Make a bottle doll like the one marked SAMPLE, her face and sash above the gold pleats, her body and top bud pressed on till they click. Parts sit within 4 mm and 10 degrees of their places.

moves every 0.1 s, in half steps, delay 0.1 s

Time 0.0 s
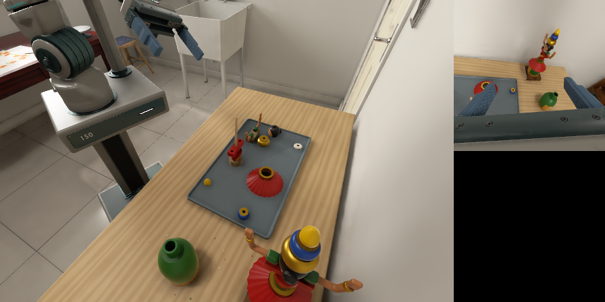C546 R476545368558550436449461424110e372464416

hold
B497500506
B490500521
B481499540
R498498505 B475499553
B474499553
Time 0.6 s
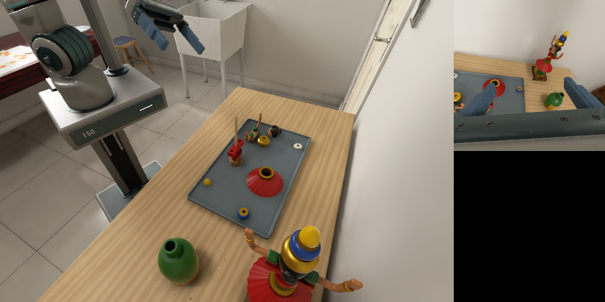C546 R477545383564550442457461419110e368464421

B479499542
B488500525
hold
R503502495
hold
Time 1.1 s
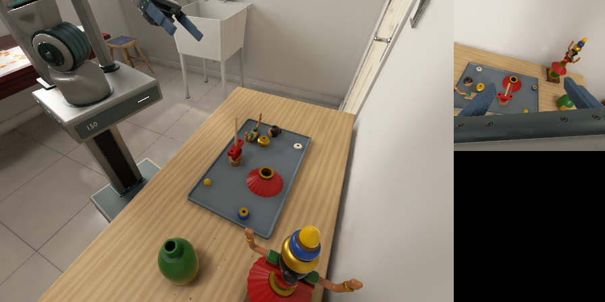C546 R476545396569550447464461416110e364464425

hold
hold
hold
hold
R499500498504504499500
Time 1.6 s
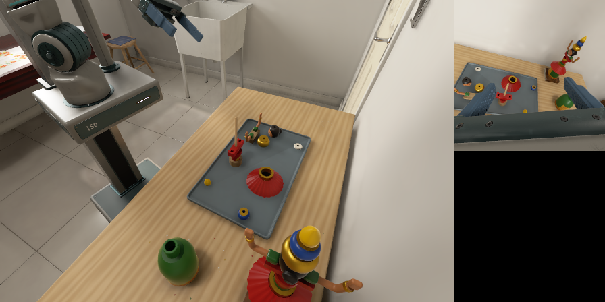C546 R476545396568550447463461416110e364464425

R496504493511510496500
R494508487522520490500
R490510482532530487500
R487514481542540481500e507500508
R487516481551550476500e508500510
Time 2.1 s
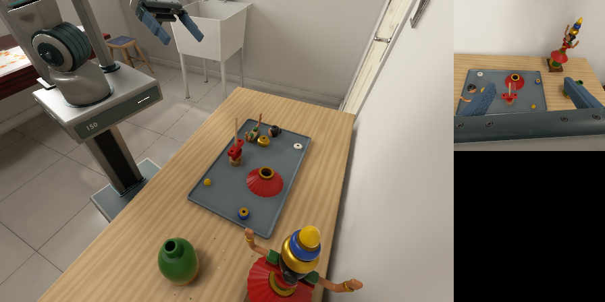C546 R474547393562556445443485420110e365464425

R487518481558558472500e511500507
R488518483563566468500e512498504
R489518487566572465500e513498506
R494516494569574462500e513498506
R499512498569576462500e512498504
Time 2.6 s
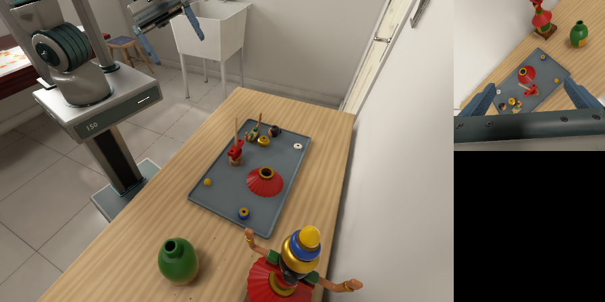C546 R471551389548572450412542476110e368463427

R504506499569578460500e513500502
R511504501565576461500
R515500501561572462500
R518496502556566466500e512500504
R517492501551560470500e511500507
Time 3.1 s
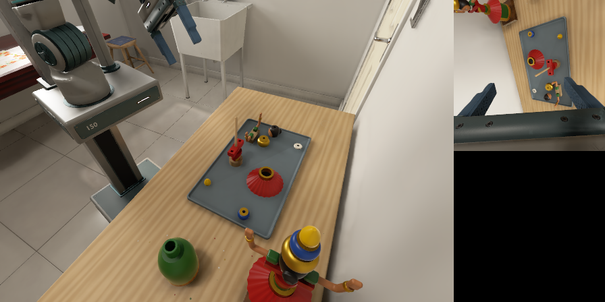C546 R474552389545582465444557560110e371463428

R517490501544552473500
R516490499535542478500
R512492498527530485500
R508494499516518490500
hold
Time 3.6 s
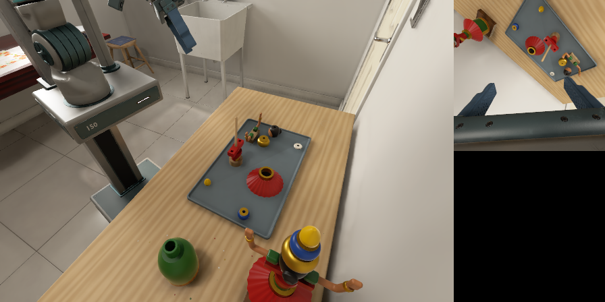C546 R478550389549583473479541589110e373463427

hold
R500500500500500500500
R503502501502500499500
R508506504506504498500
R518514509513508496500
R529522516521514493500
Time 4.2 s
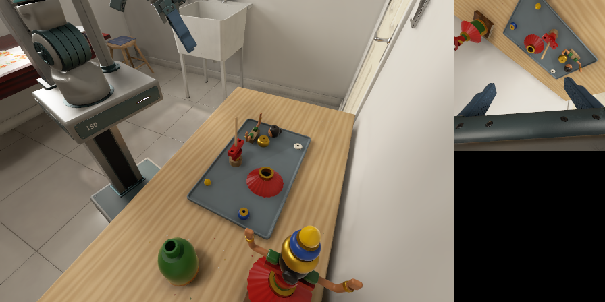C546 R479550390550583475482538591110e375463426

R539528521528520489500
R548534522537528485500
R556538523547536484500
R564540521553542482500e562508454
R568540519559550480500e560512440
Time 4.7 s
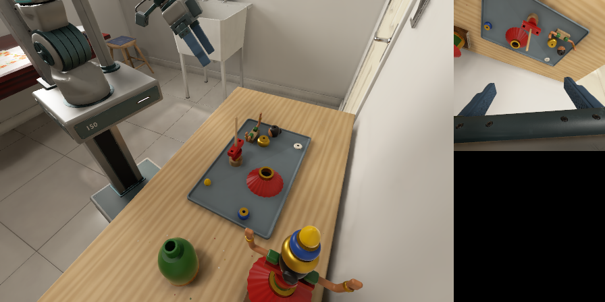C546 R491559395554583489509507599110e388464419

R574538513573564478500e562518420
R575534502577568478500e556524409
R571524491578572480500e546530404
R562518477580578481500
R557512462583582485500
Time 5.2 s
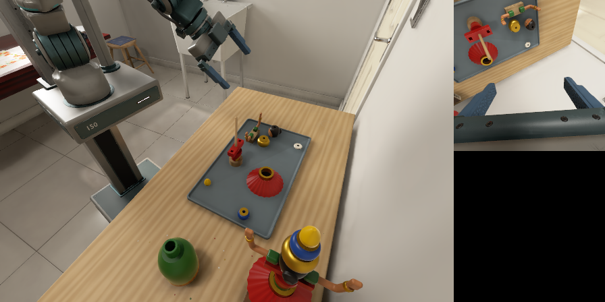C546 R509567396567574505556445561110e402471396

R547506451587586488500
R535500442585586490500
R523496435584582493500e479558389
R511494433582578493500e467564389
R500492430581574496500e460562400
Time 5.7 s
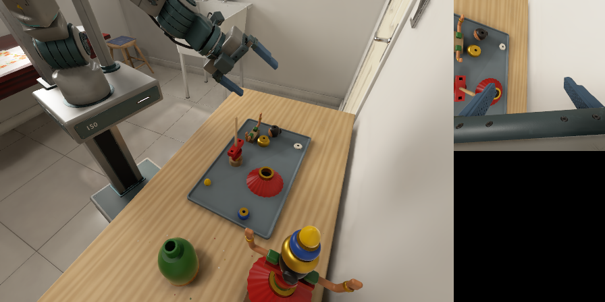C546 R519569382576565503560432458110e400484369

R492488439575566498500e457558417
R487486448570558500500e455554429
R484486453561548500500e457548443
R483486461552540499500e462540456
R485486469542532500500e468532467
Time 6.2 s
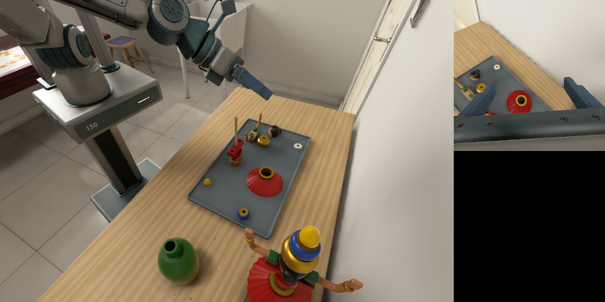C546 R516566367577564502519479404110e389497351

R489488479532522500500e475524477
R492492488519512500500e485516486
R496498495509506501500
hold
hold
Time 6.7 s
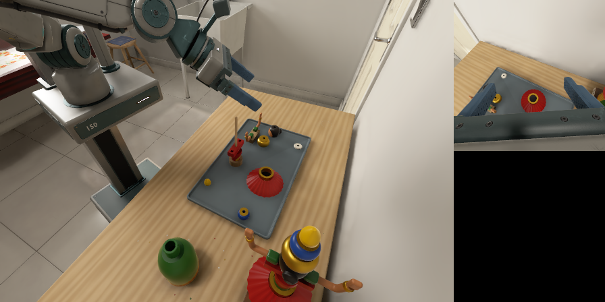C546 R514563363577564504504500400110e385501347

R500500500
R500500500499500498460
R508518497500500500460
R521546493500500500467
R532578489
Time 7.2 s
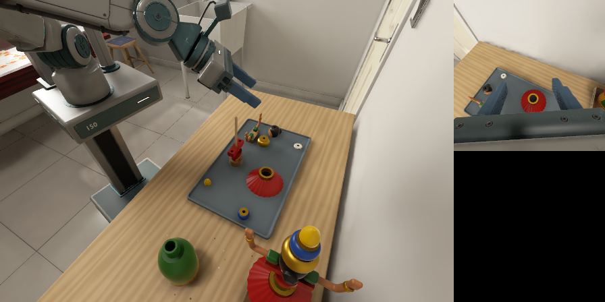C546 R516568363577564503504500400069e388502347

R537600490e557550476
R532612494e551586457
R525618494500500500500e537612447
R516620499e525624449
R508620504e514628455
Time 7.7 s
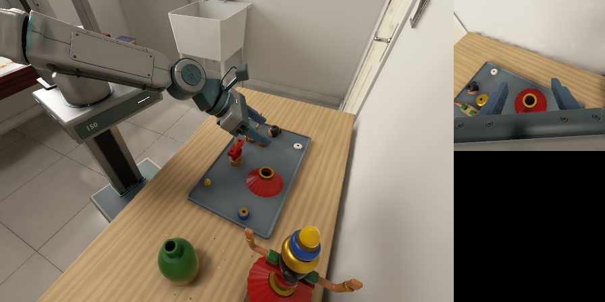C546 R524597361577564504505500400069e400524337

R498610507e505622465
R492598509e500610475
R489580510
R489564510
R490540508
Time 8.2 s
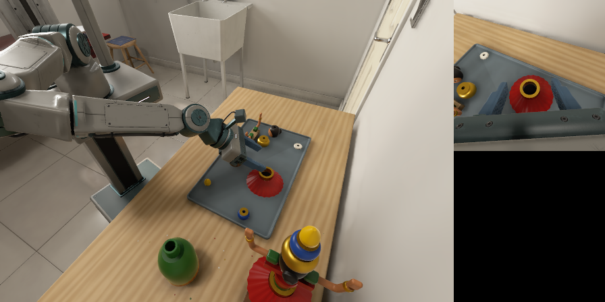C546 R522621363577564504505500400069e401551331

R495518504
hold
hold
R502502499
R516520499
R529540499
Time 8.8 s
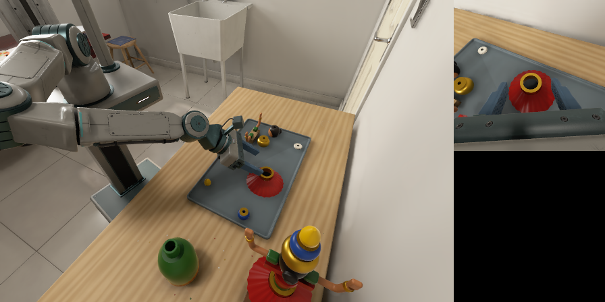C546 R522624364577564504505500400069e401554331

R534550501
R530542501
R522532501
R515524501
R509512501
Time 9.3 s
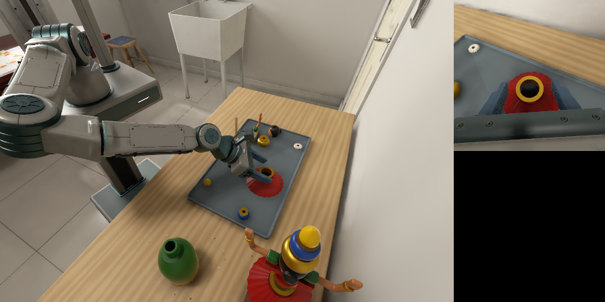C546 R529635364577564504505500400069e408563333

hold
R499500498
R499500498500500500460
R500500500500500500460
R500500500500500500460
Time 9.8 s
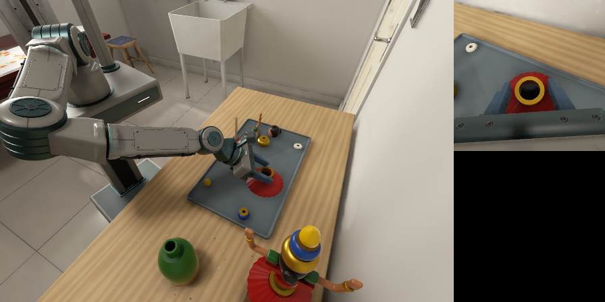C546 R530636364577564504505500400045e409563334

R500500500500500500490
R500500500500500500490
R500500500500500500490
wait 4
R497468497
R490438491500504500500
R463426466500518500500e455454486
R436430441500530500500e423476479
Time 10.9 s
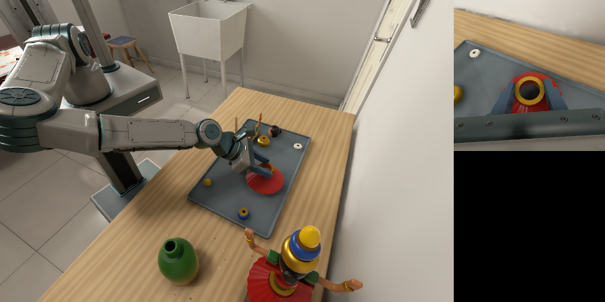C546 R527626361577564499499500400045e405556332

R419438422500538500500
R413446417500540500500
R411448418500542500500
R409450417500542500500
R409450417500542500500e422472499
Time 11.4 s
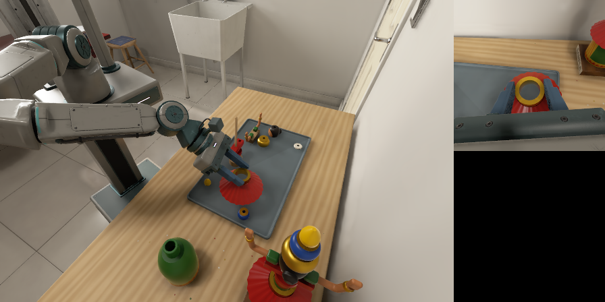C546 R504611339572564472464500407045e382549328

R411452418500540500500e427472503
R418454426500538500500e437470507
R428462436500534500500e450472508
R442468448500526500500e461474509
R455476460501520502500e468480506
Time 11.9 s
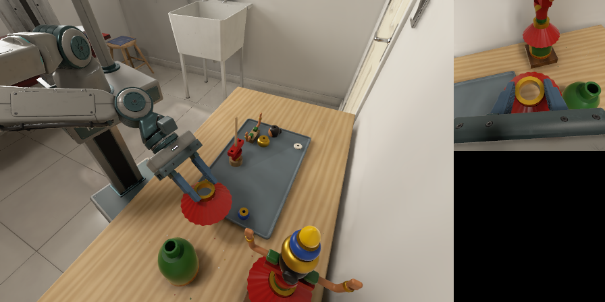C546 R484600321560564451437501423045e365542330

R473486477
R491496492500504500500
hold
hold
R487500475
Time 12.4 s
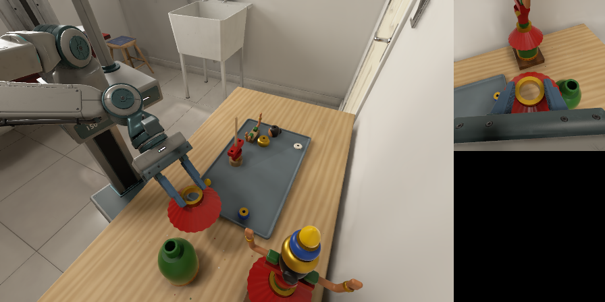C546 R481598318557564448433500426045e363541330

R475500449
R464500430
R461502427
R462518432e460512507
R468534443498500501500e471532501
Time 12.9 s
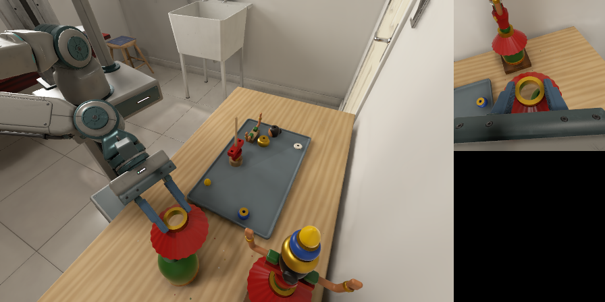C546 R473600302557564449433500426045e353540332

R482548466e484540497
R494550489
R500544500
R500530500
R500516500
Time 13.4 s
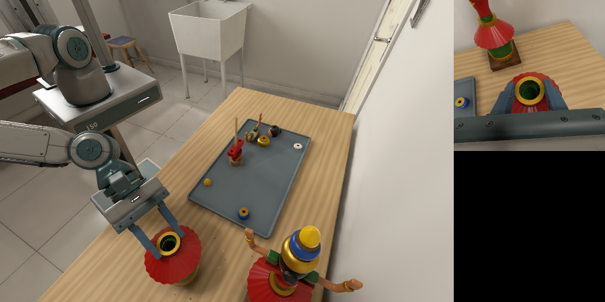C546 R470611297557564448433500426045e352549331

hold
hold
hold
R500510500
R500520500
R500520500
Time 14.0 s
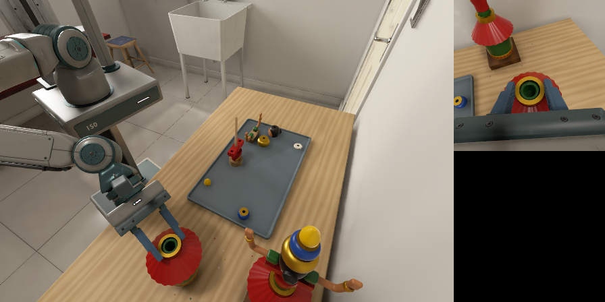C546 R470614297557564448433500426045e352551331

R500514500500500500515
R501508502
hold
hold
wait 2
R480480522
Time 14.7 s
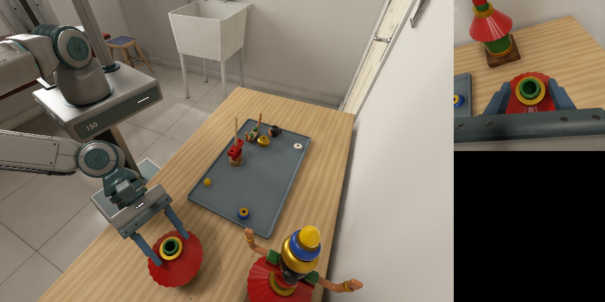C546 R470616297557564448433500426060e352553331

R466464543500494500500
R480462566500474500500
R507476578503454501500e478448516
R531490578503444503500
R539496573501442502474
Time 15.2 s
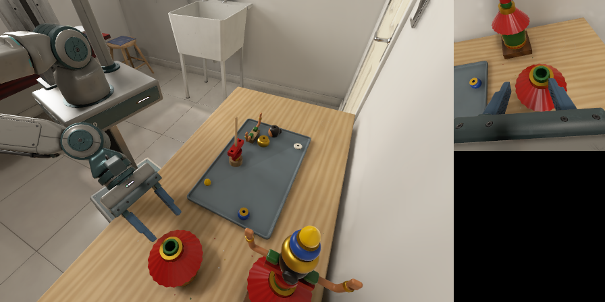C546 R468609312566565462451500413060e346541334

R545500569501442502500
R544504568503442501500
R544504568501442502500
R541502566501444502500
R541498564501444502500
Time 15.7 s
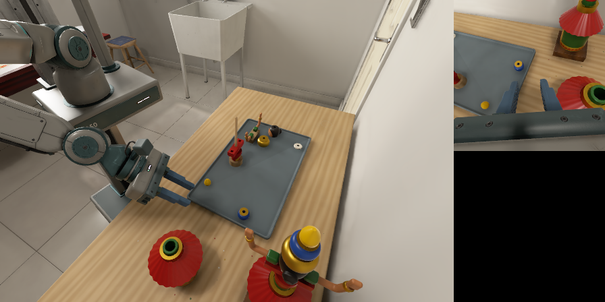C546 R479610330575566501501500400034e371513340

R538498563499442503500
R535502566499442503500
R533504567499444504500
R532504565499444504500
R534502564499442503500
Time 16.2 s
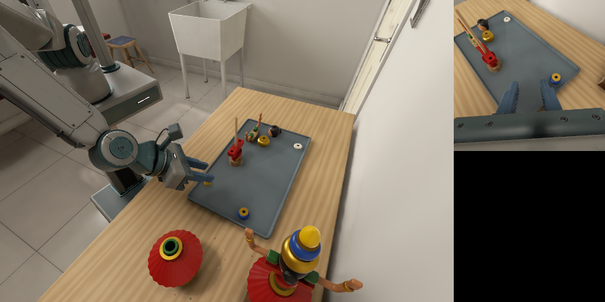C546 R488610347564568537550499414034e399504348

R532504563499442503500
R531504561499444503500
R531504561499444503500
R531504561498444501500
R531504559498444501500
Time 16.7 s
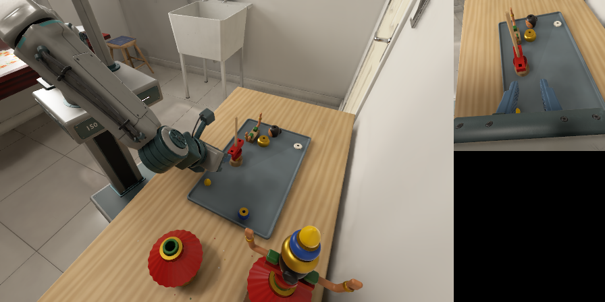C546 R496611364535569563587500451034e418511352

R529502556498446501500
R527502550498450501500
R524502545498454501500
R518502536498462501500
R516502528500472500500
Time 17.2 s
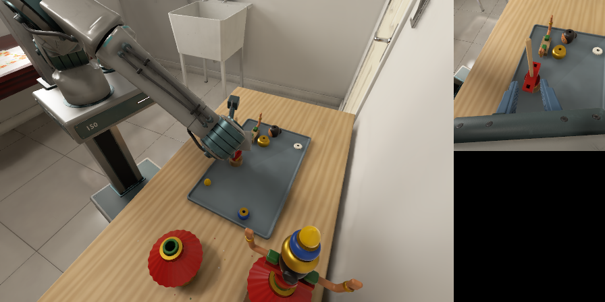C546 R503612377504571571600500495034e434519359

R508500516500486500500
hold
hold
hold
R501522516e503512495
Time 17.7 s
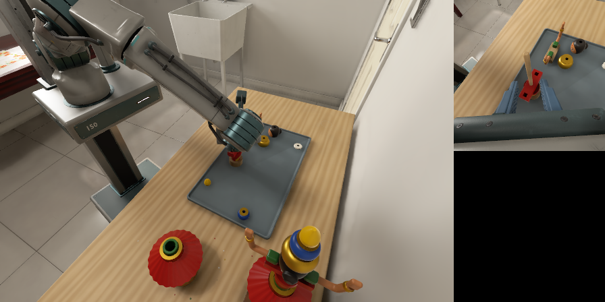C546 R505612380497571570600500504034e437520360

R500542532
R500548536
R500540532
R499532523
R499524515
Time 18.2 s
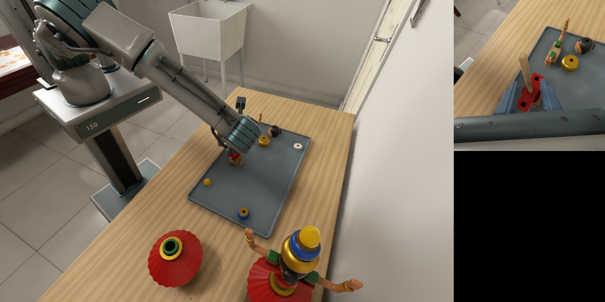C546 R505621388497571570600500504034e439525360

R501512508
hold
R500500500
R498500501500498500466
hold
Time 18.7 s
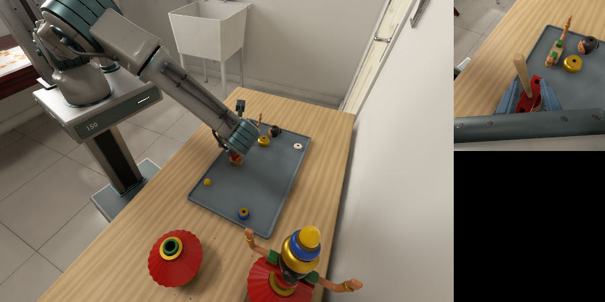C546 R505624389497571570600500504034e440526360

R500500500
hold
hold
hold
R500482500
R500460500
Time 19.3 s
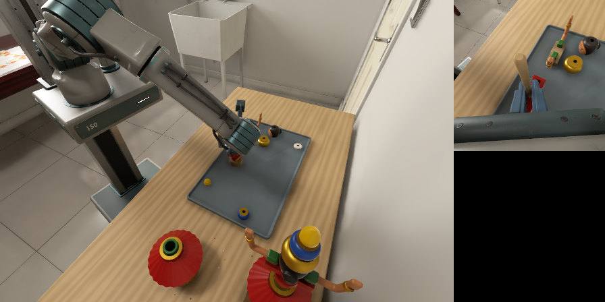C546 R504624389496571571600500505007e440525360

R500434500
R499418498500502500500
R500414487500514500500
R499424477502526499500
R499448465502540499500
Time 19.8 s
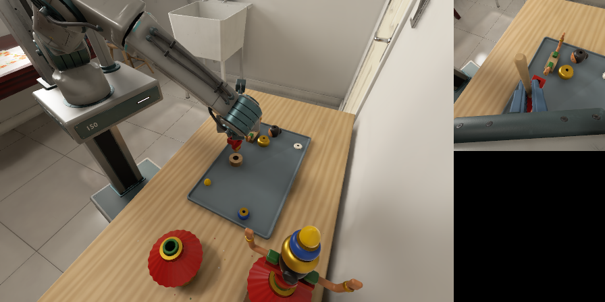C546 R505605388502571570600500498007e432511362

R498474456500550500500
R499488452500554500500
R499490452500556500500e445468487
R498492450500556500500e446468491
R495490449500556500500
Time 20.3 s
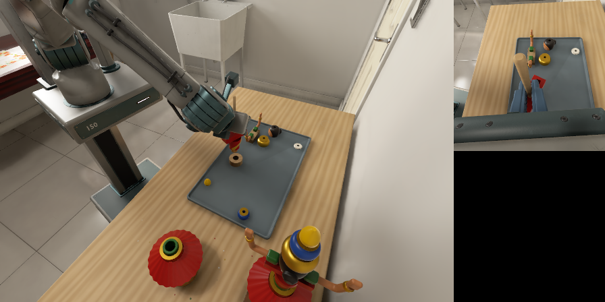C546 R504599376533571562588500453007e418501360

R495490449500554500500
R495492449500554500500
R495492447500556500500
R494490445500556500500
R494490445500554500500
